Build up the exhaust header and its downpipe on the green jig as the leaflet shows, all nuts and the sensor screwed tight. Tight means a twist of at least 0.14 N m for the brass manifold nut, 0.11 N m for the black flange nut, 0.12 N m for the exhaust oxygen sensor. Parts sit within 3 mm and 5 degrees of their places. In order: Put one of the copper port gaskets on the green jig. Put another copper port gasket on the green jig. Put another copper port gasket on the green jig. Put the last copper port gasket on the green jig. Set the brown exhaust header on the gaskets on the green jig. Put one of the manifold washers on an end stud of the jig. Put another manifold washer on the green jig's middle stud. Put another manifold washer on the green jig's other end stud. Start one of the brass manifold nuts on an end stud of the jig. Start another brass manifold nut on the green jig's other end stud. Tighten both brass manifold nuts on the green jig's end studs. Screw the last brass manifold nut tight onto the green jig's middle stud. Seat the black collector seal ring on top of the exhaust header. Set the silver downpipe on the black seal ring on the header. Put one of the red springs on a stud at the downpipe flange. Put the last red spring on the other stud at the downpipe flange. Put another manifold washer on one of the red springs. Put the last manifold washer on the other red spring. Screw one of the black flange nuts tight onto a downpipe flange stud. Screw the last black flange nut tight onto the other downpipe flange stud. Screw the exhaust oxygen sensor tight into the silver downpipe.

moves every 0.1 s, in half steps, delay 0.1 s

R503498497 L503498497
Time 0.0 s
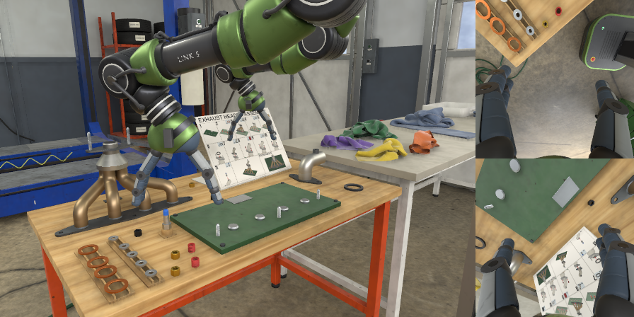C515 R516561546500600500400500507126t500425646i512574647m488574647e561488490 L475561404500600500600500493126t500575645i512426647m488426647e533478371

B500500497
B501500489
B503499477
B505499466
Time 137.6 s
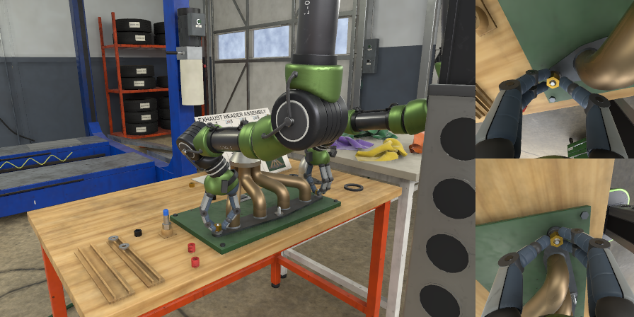C515 R571605531505600493557491418014t500484645i512514647m488516647e632525458 L490605466491600498597509523014t500515646i512485647m488483647e535526402

R501498498500506500500t500505498i500494498m500492498 L501498498500504500500t500489494i500510495m500510496
R501498498500532500500t500511494i500489495m500488496 L500498497499530502500t500485492i500513494m500512495
R503498500500564500500t500515493i500487495m500486495 L501498496500564503500t500491496i500509497m500507498
R504498498500598500500t500510496i500492497m500492498 L501496496501598508500
R506498499500622500500t500509496 L502496494503622512500t500489495i500509496m500507498
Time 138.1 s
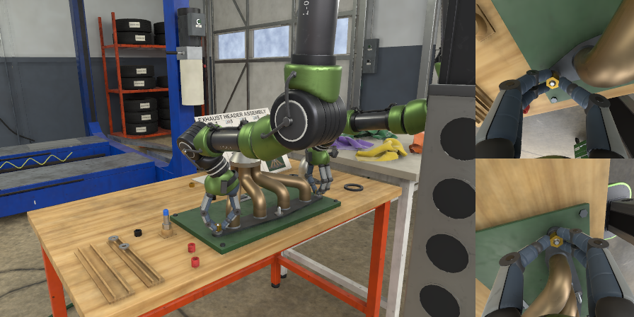C515 R571605531505600492551491414009t500486645i512512646m488514646e632525458 L490605466490600498598510517009t500513644i512487646m488486645e534526402

R506498499497638500500t500510496m500493498 L501496493506638518500t500487494i500511496m500508497
R506498499494646501500t500512495i500492497m500492497 L501496493509646517500t500486494m500509497
R506498499493650502500t500514494i500491496m500491496 L498496493509650512500
R507498498493652502500i500490496 L494496495503652505500
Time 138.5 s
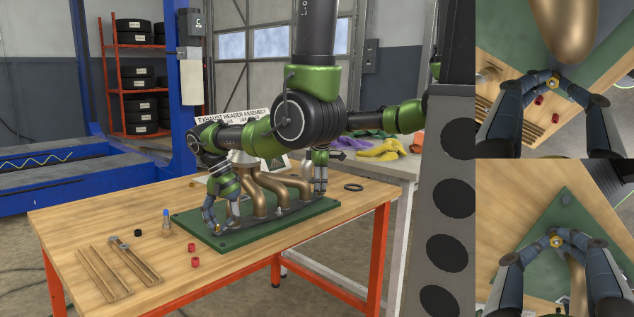C515 R571605531497599489482488402009t500486645i512511646m488513646e630525462 L490605465485598511584518448009t500513644i512487646m488486646e535526402

R505498497496654502500 L494496498496652502500
R504498495497654500500t500514494m500490496 L493496499490652500500
R502496494498652499500 L493496502490652500500
R502496494498652499500 L492496504492652501500
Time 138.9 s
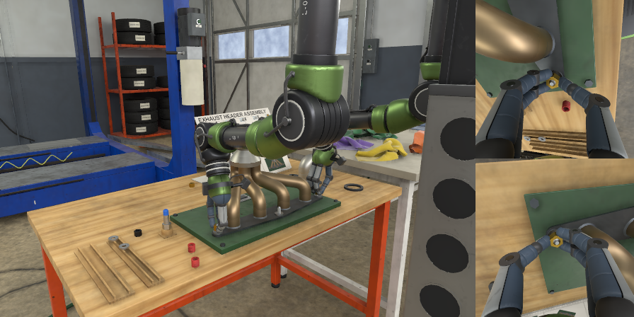C515 R572605531488599492423485438009t500486644i512511646m488513646e625526467 L490605465494598520530520407009t500513644i512488646m488486646e535526402

R502496494499652504500 L493496505495652503500
R501496493501652508500 L495496506498654503500
R501496493503652510500 L497496508499654504500
R498496493503650510500t500512495i500491496m500491496 L498498506498654506500
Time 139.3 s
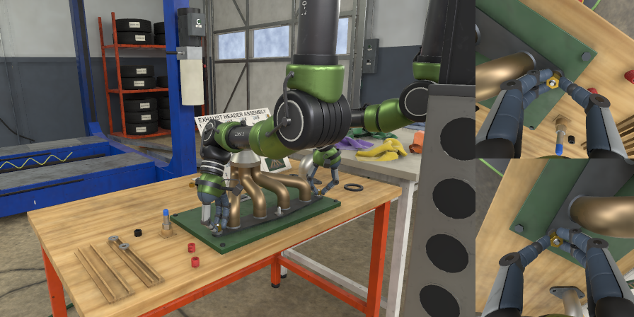C515 R572605530484599505404483523009t500487644i512511646m488513646e621526470 L489605465510599513445516418009t500513644i512488646m488487646e536526401

R497496495499652504500t500513494i500490496m500490496 L499498507498652509500
R495496496491652498500 L501498508500652513500
R496496499484652495500 L504498508501652511500
R496498502480650497500 L504498508504652508500
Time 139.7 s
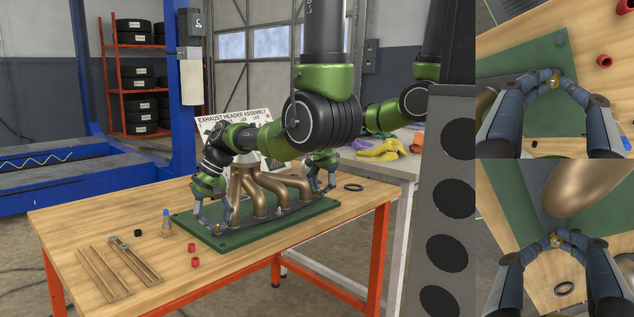C515 R571605530491598517451480585008t500487644i512512646m488514646e621526471 L489605466514599501402514483009t500513644i512488646m488487646e539526395

R496498502483640499500 L505498507503640505500
R499498502488624503500 L503498505505624504500
R500498500493588502500 L502498504505588504500
R501498498496552502500t500511495i500491496m500491496 L502498504
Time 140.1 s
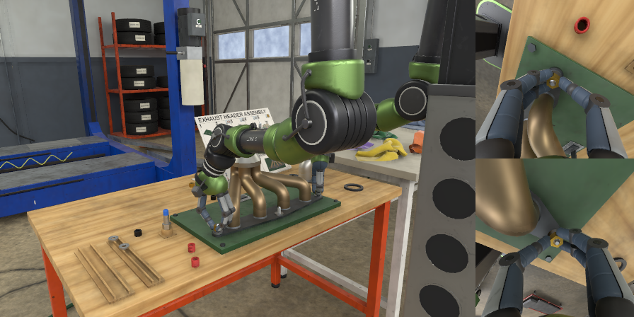C515 R571605530503599510524489597008t500487644i512511646m488513646e620526472 L489605466509599493418512555009t500513644i512488646m488487646e543525390

Rt500509496i500493497m500493497
Rt500511496i500492497m500492497 L502498501503508500500t500488495i500509496m500507497
Rt500512495i500491496m500491496 Lt500487494i500511495m500509496
Rt500513495i500489496m500489496
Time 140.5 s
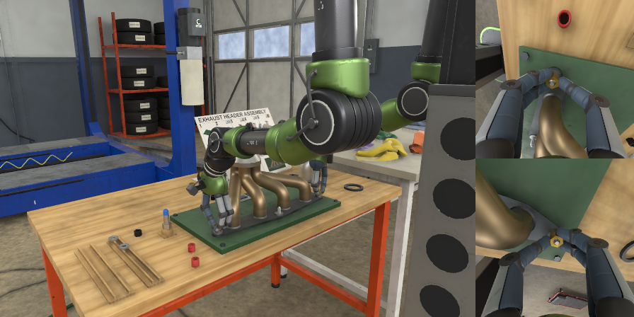C515 R571605530505600508545491589009t500487644i512512646m488514646e621526471 L489605467506599492432510572009t500513644i512487646m488486646e544525389

Li500512495
Rt500511496i500491497m500491497 Lt500489496i500509497m500508498
Rt500504499i500497499m500497499 Lt500496499i500504499m500503499
Rt500499500i500501500m500501500 L502496501t500501500i500499500m500499500
R504498498t500498500i500502500m500502500 L502496501500500500500t500502500i500498500m500498500
Rt500497500i500503500m500503500 Lt500503500i500497500m500497500
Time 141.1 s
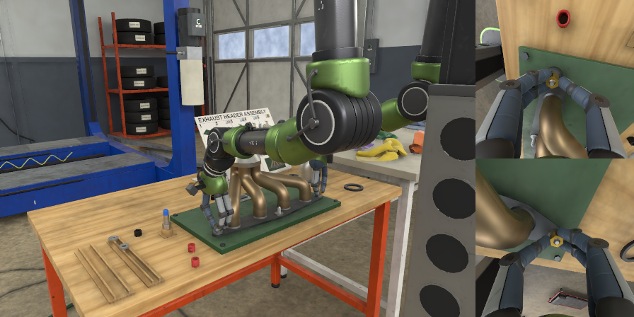C515 R571605530504600508545491589011t500485645i512513647m488515646e621526471 L489605467506600492432510573011t500514645i512486646m488485646e544525389

R503498500t500496500i500504500m500504500 Lt500503500i500497500m500497500
R501498498500498500500 L503496500500496500500m500497500
R502492497500472500500t500499499i500502499m500501499 L501492498500472500500i500499499
R502486497503440500500 L502486497500440500500m500499500
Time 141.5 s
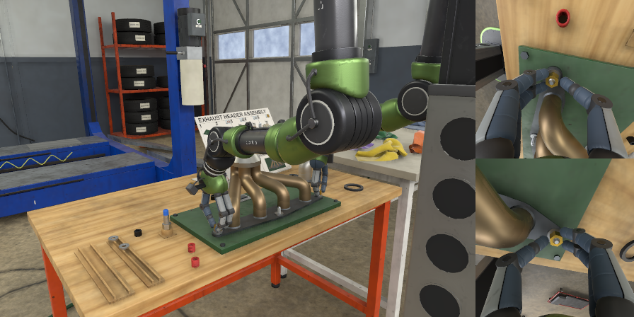C515 R571605530504600508544491589019t500482645i512517647m488519646e621526471 L489605467506599492432510572018t500517645i512482647m488482646e544525389

R504484498508402499500 L501486496500402500500i500500499m500501500
R505488497516376500500 L498490496500376500500
R505494497519360502500t500499501i500502501m500501501 L495494496500358497500t500502500i500499500m500501500
R508496496518354504500t500498501 L495496496499352494500
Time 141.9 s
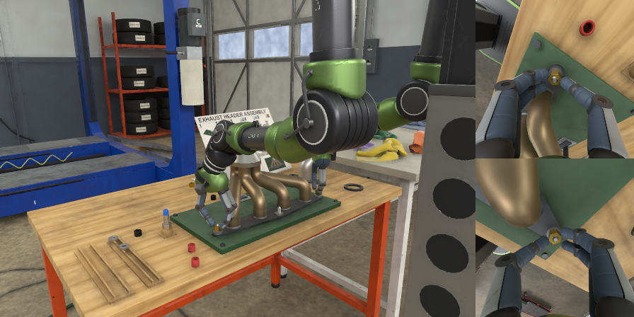C515 R571603530499599514496486599018t500482644i512517646m488518645e621526472 L489603466511599496406511531019t500518645i512482646m488482646e542525390

R507498498510350503500t500498501m500501501 L498498493501350493500
R507498501503350500500t500498501i500501500 L499498494502348494500
R505498504498350493500m500501500 L501498496501348496500t500501500m500499500
R502498504496350489500 L502498497500348497500m500497500
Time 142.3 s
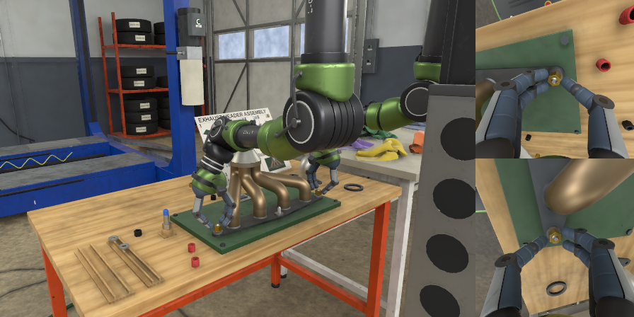C515 R572603530485598514428480566022t500480645i512519647m488519646e622526470 L489603466513599508412515455020t500519645i512481646m488484646e539526396

R502500504497350488500 L504498495500350497500
R502500504499348492500 L505498494501350498500i500499501m500498501
R503498502499348494500 L507498495504350498500
R502498501500348497500 L508498496507350498500i500496501
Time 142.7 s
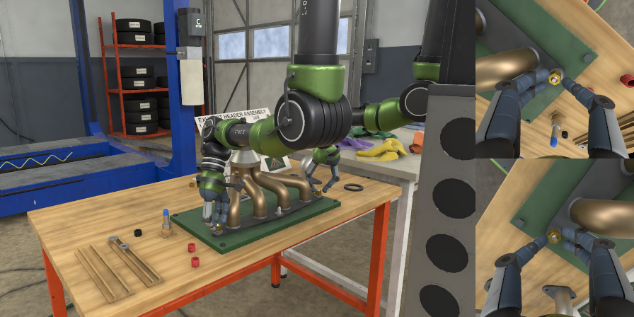C515 R572603531484599499401484494023t500479646i512519647m488520646e621526470 L489603466504599517472517406021t500520645i512483646m488480646e536526401

R500498503502350497500i500501500 L508498496508350499500
R499500502505350497500 L507498498507348501500t500501501i500499500
R498498503508350496500 L507498501501348498500
R498500499511350496500 L507500501493348492500
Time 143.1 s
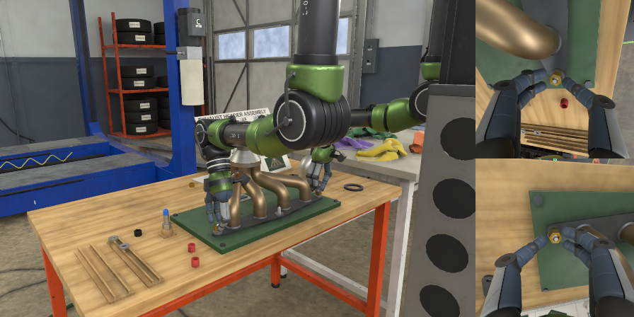C515 R571603531491599489436486424023t500479646i512520646m488519646e625526466 L490603466489598519548522415024t500520645i512480646m488480647e536526401

R497502498510350497500 L503504502490350484500
R497506498507350501500 L500506503492352478500
R496508499506362502500 L500510503495362481500
R496510502505378504500 L502510501499376489500
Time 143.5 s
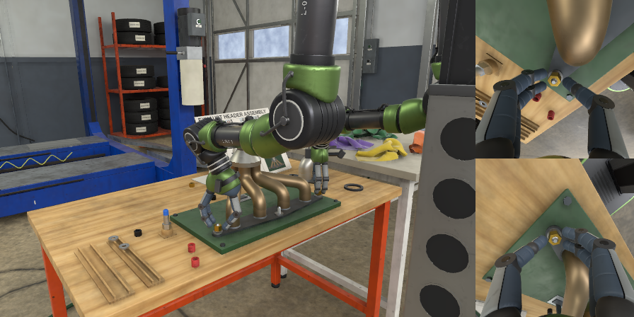C515 R571604531502599489510489401023t500479646i512520646m488520646e631525461 L490604466487599504596514475024t500521646i512480646m488480647e534526403

R499508502505414504500 L503508500499412494500
R499504502503450502500
L501500498501478498500
L501500498
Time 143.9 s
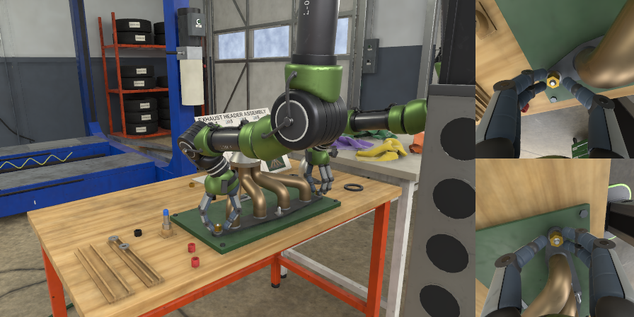C515 R571605531505600492553491416023t500479646i512520646m488520646e632525458 L490605466490599498597510521024t500521646i512480646m488480647e535526402

hold
hold
R501498498499498502500t500503500i500497500m500498500 L501500498t500496500i500503500m500504500
R502498497497494500500t500505500i500495500m500496500 L501500498500498500500t500494500i500505500m500506500
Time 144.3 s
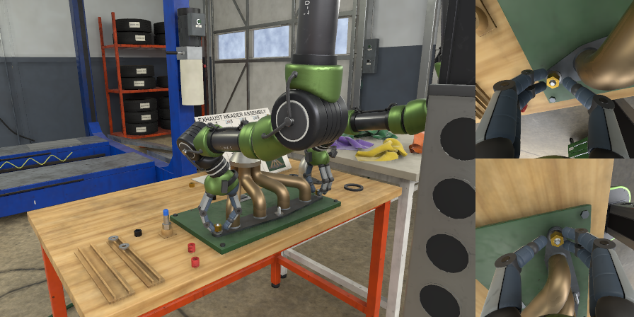C515 R571605532505600493555491417023t500480646i512520646m488520646e632525458 L490605466491600498597510523024t500521646i512480646m488480647e535526402

Rt500505500 Lt500494500
R501500498t500505500i500495500m500496500 L501500498500496500500t500494500i500505500m500506500
R500500500500498500500t500505500i500495500m500496500 Lt500494500i500500501m500501500
Rt500501500i500499500m500496500 Lt500496498i500502499m500503498
